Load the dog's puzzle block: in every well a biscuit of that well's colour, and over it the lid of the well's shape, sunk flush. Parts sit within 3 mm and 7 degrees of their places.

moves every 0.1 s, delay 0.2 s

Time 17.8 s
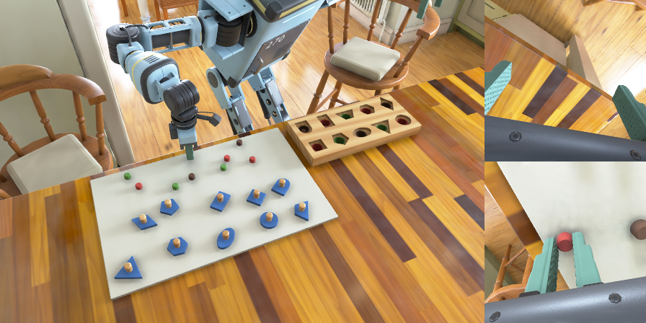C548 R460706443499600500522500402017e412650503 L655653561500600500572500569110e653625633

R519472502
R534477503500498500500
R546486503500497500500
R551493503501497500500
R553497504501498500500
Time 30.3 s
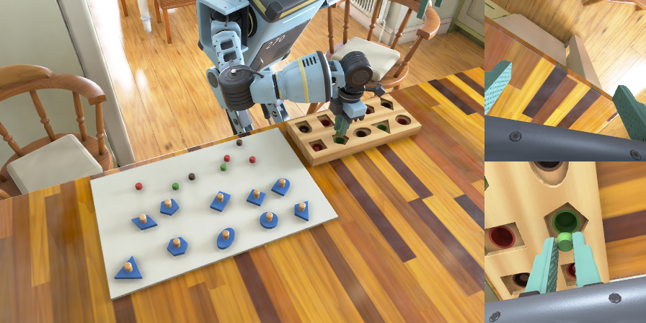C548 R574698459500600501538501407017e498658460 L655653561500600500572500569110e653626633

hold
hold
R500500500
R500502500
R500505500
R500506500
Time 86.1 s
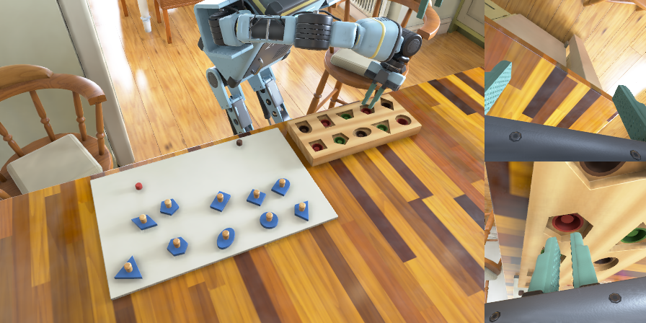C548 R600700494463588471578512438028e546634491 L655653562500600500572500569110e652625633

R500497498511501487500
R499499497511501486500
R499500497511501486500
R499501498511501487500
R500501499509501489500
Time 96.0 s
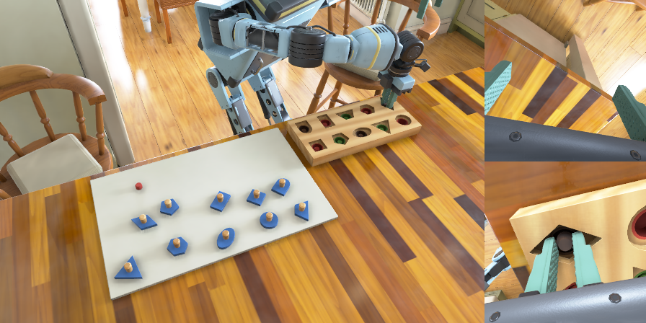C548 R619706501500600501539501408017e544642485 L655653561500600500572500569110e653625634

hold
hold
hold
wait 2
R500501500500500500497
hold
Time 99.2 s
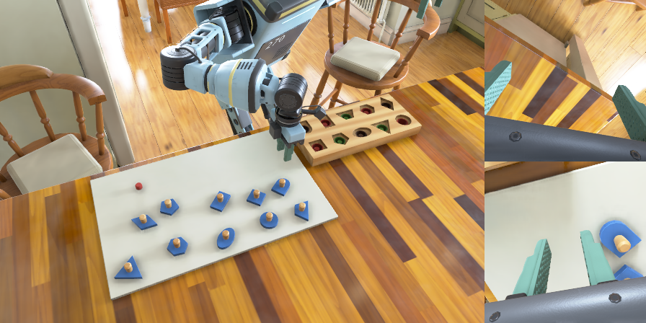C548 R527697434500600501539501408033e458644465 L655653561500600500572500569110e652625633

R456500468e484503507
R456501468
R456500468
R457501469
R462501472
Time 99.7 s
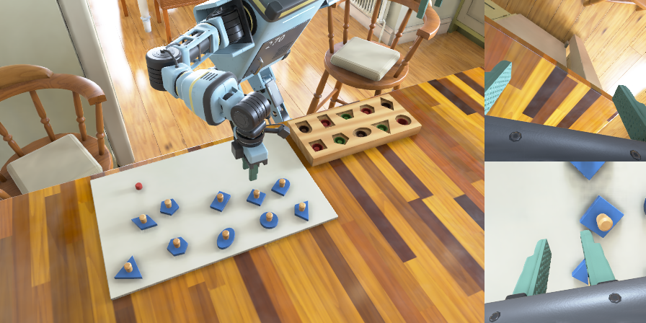C548 R500697414500600501540501408033e446648469 L655653561500600500572500569110e653625634

R469502478
R480503485
R489503491
R495501496
R499500499
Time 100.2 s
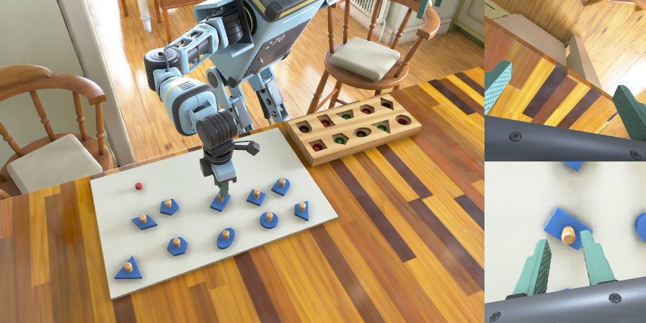C548 R485698403499600501540501408033e446650469 L655653561500600500572500569110e653625634

hold
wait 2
R501509500
R501517500
R500519500
R500516500
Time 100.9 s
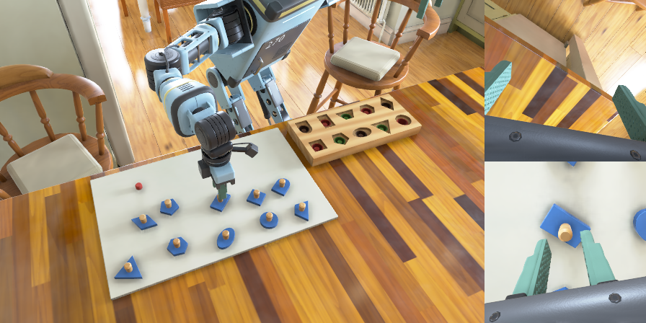C548 R485701403499600501540501408033e446651469 L655653561500600500572500569110e653625634

R500511500
R500506501
R500502500
hold
hold
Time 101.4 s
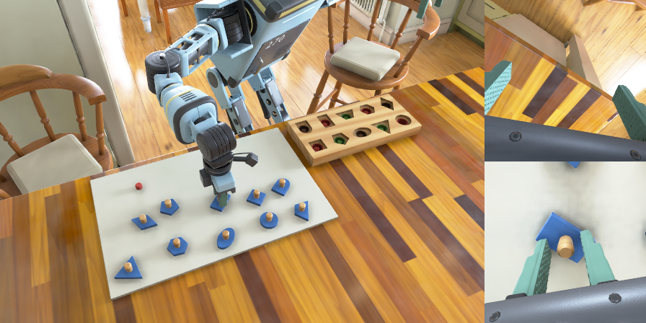C548 R485707403499600501540501408033e446652469 L655653561500600500573500569110e653625634

R500500500500500500476
hold
hold
hold
R500499500
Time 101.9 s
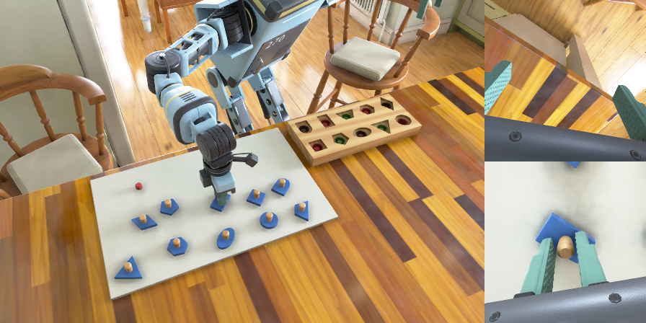C548 R485707403499600501540501408016e446652469 L655653561500600500572500569110e653625634

R500493500
R501486501499500500493
R507477506500498500500
R514471514500495500500e500491501
R526475524500492500500e498491502
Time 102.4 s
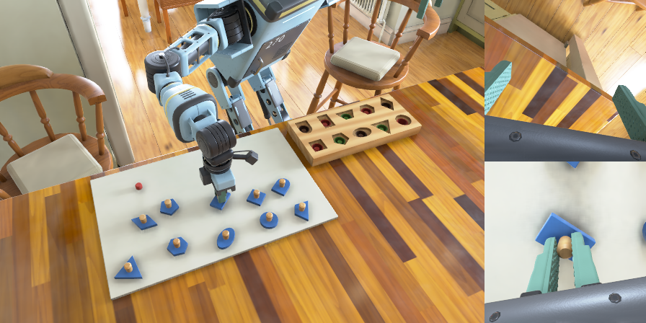C548 R486703404499600500540500408015e445651469 L655653561500600500572500569110e653625634

R534485533501490500500e498495502
R539494536501490500500e501497500
R540499537501490500500
R540499537500489500500
R540500537500489500500
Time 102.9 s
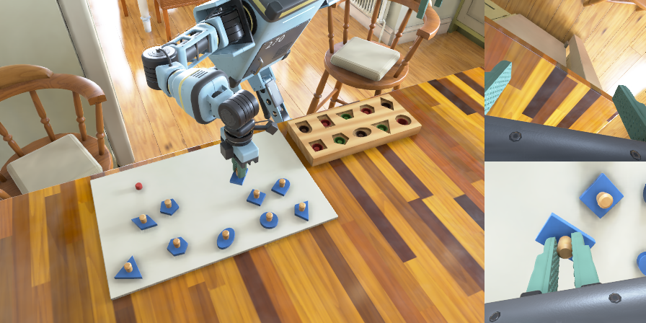C548 R502694419499600500554500416015e445648470 L655653561500600500572500569110e652625633

R540500537501490500500
R540500537501490499500e518491493
R540500537501489499500e520489493
R540499537501489500500e524490492
R540500537500490500500e527490492
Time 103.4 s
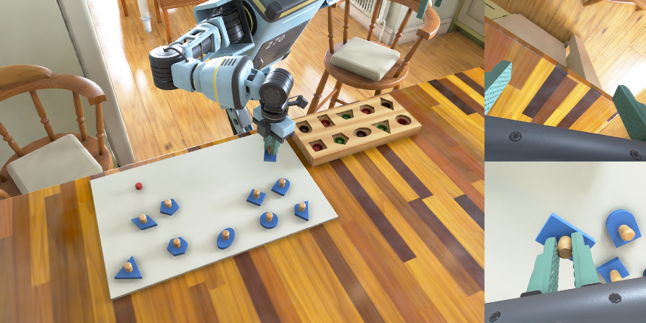C548 R522694437499600500568501427015e451645467 L655653561500600500572500569110e652625633

R540500537500490500500e529489493
R540500536500490499500
R540499536501490500500
R540500536501489500500
R539502536500489500500e540489498
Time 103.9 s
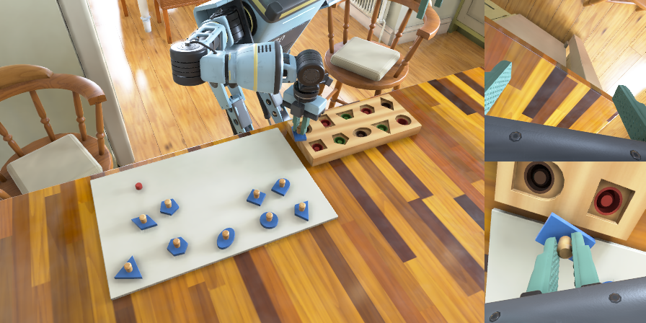C548 R546694460499600500583501444015e471639463 L655653561500600500572500569110e652625633

R534504532500490499500
R529506526500490499500
R519509517501492500500
R509508508500494500500
R503506503
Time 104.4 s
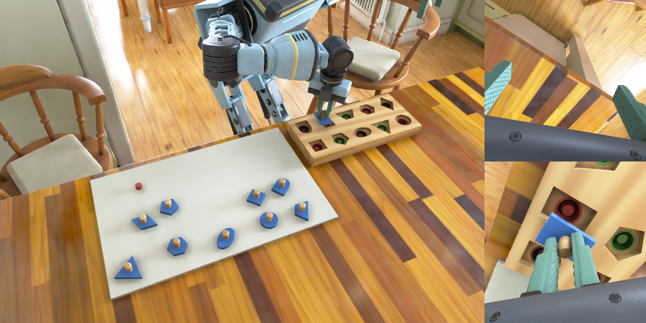C548 R565696477499600501592501461015e490636462 L655653561500600500572500569110e653625634

hold
hold
hold
R500502500
R500505500
R500508500
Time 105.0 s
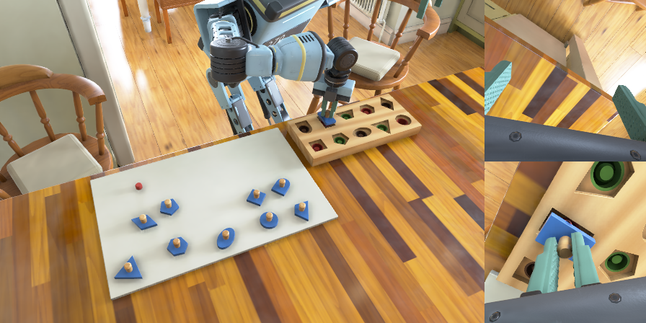C548 R566698479499600501593501465015e491637462 L655653561500600500573500569110e653625634

R500508500
R500508500
R500507500
hold
hold
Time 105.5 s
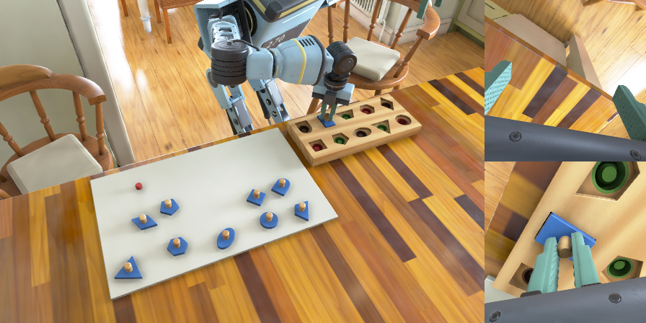C548 R566702479499600501593501464015e491639462 L655653561500600500572500569110e653625634

R500500500
hold
R500500500500500500513
hold
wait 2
R500498500
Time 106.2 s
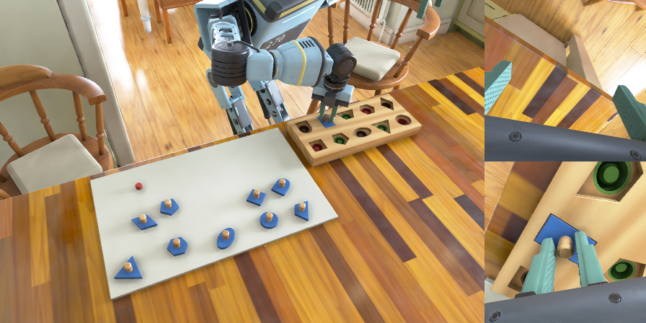C548 R566702479499600501593501464028e491639462 L655653561500600500572500569110e653625634

R500488500
R498478497500500500505
R490477485e486490502
R482481471500501500500
R476488462500502500500
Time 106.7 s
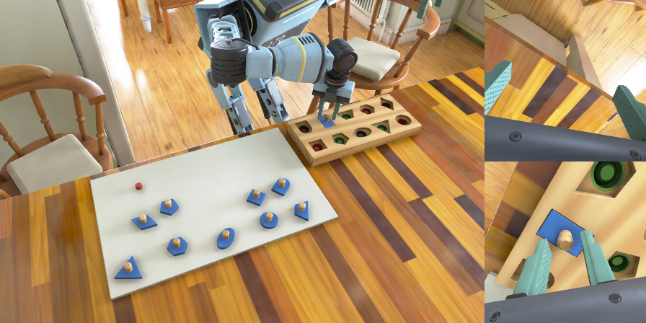C548 R565696478499600501594501465033e488636462 L655653561500600500572500569110e653625634

R473495458500503500500
R473500457500503500500
R473500457500503500500e477506501
R473500457500503500500e479504502
R473500457500503500500e482505502
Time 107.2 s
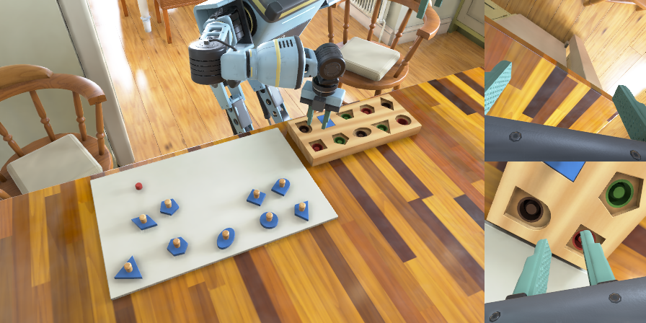C548 R553692458500600501592501461033e476639462 L655653561500600500573500569110e652625633

R473501457500503500500e485505502
R473500457499503500500
R474501457499503500500
R474503458499503500500
R477509463499503500500
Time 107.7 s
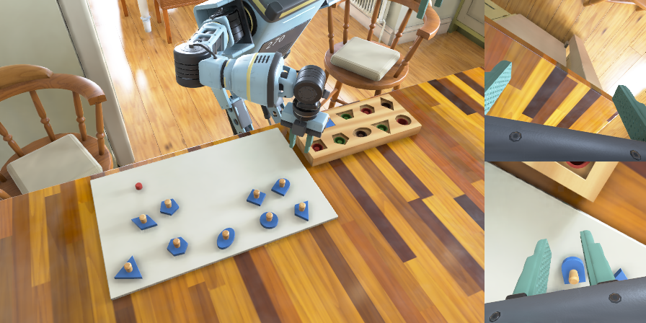C548 R539692434500600501590501456033e467641463 L655653561500600500572500569110e653625634

R482513471500503500500
R489513482500503501500
R496511492
R500507498499501500500
hold
